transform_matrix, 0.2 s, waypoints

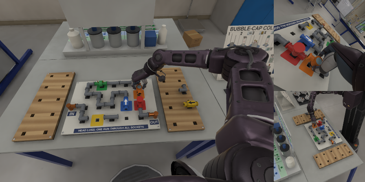R 502 -161 59, -1 0 -100, 26 97 0, 19, tips 13 16 105, 13 57 105, 5 37 58, -9 35 52, -18 34 47. Base. Head -18 53. Camera 122 -26 559, 58 -19 -79, -31 -95 0
matrix: -0.966 0.257 -0.006 0.502 0.257 0.967 0.001 -0.161 0.006 0.000 -1.000 0.059; gripper: 0.019; thumb: 0.013 0.016 0.105; index: 0.013 0.057 0.105; middle: 0.005 0.037 0.058; ring: -0.009 0.035 0.052; little: -0.018 0.034 0.047
base: 0.000 0.000 0.000
head: -0.320 0.917

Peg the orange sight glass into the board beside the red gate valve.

matrix: -0.964 0.265 -0.007 0.503 0.265 0.964 -0.025 -0.160 0.000 -0.026 -1.000 0.058; gripper: 0.003; thumb: 0.013 0.020 0.104; index: 0.014 0.052 0.104; middle: 0.005 0.037 0.059
